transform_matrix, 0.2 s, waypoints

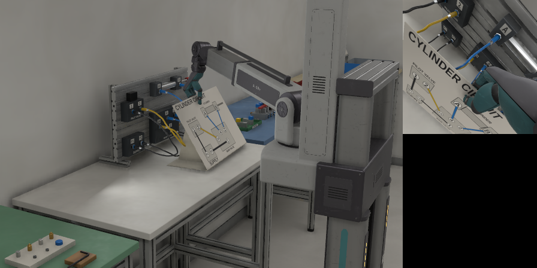R 616 -301 242, -46 -3 -89, 88 12 -46, 0, tips 15 42 122, 21 54 121, 5 53 123, -12 51 120, -27 63 107. Base. Camera -571 1953 809, 44 -85 -27, -89 -46 0
matrix: -0.120 0.878 -0.463 0.616 0.992 0.122 -0.026 -0.301 0.034 -0.463 -0.886 0.242; gripper: 0.000; thumb: 0.015 0.042 0.122; index: 0.021 0.054 0.121; middle: 0.005 0.053 0.123; ring: -0.012 0.051 0.120; little: -0.027 0.063 0.107
base: 0.000 0.000 0.000

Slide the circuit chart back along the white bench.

matrix: -0.119 0.880 -0.459 0.626 0.992 0.121 -0.025 -0.301 0.034 -0.459 -0.888 0.237; thumb: 0.017 0.074 0.103; index: 0.020 0.034 0.112; middle: 0.005 0.043 0.117; ring: -0.012 0.048 0.118
